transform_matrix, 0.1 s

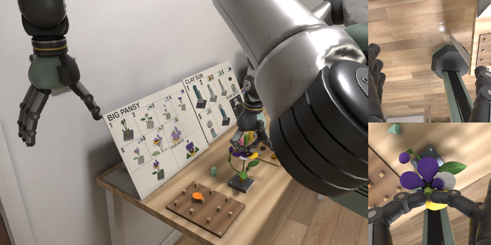R 460 -195 147, 1 -1 -100, -34 -94 0, 3, tips 0 -13 129, 23 90 139, 0 8 130, -23 89 140. L 562 341 379, 0 0 -100, 0 -100 0, 126, tips 0 76 145, 23 -74 147, 0 -74 147, -23 -74 147. Base. Camera -13 533 667, 65 -61 -45, -67 -74 3
right matrix: 0.939 -0.344 0.013 0.460 -0.344 -0.939 -0.009 -0.195 0.015 0.004 -1.000 0.147; gripper: 0.003; thumb: 0.000 -0.013 0.129; index: 0.023 0.090 0.139; middle: 0.000 0.008 0.130; ring: -0.023 0.089 0.140
left matrix: 1.000 0.000 0.000 0.562 0.000 -1.000 0.001 0.341 0.000 -0.001 -1.000 0.379; gripper: 0.126; thumb: 0.000 0.076 0.145; index: 0.023 -0.074 0.147; middle: 0.000 -0.074 0.147; ring: -0.023 -0.074 0.147
base: 0.000 0.000 0.000

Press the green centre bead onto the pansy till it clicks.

right matrix: 0.939 -0.344 0.013 0.459 -0.344 -0.939 -0.008 -0.195 0.015 0.003 -1.000 0.146; gripper: 0.000; thumb: 0.000 -0.010 0.128; index: 0.023 0.094 0.136; middle: 0.000 0.004 0.128; ring: -0.023 0.094 0.136
